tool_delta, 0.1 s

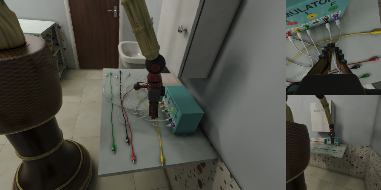R 114 514 530, 13 99 -2, -8 -1 -100, 11. Base. Camera 604, 7 60 80, 99 -11 0

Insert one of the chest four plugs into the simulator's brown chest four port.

R524469510505501475489
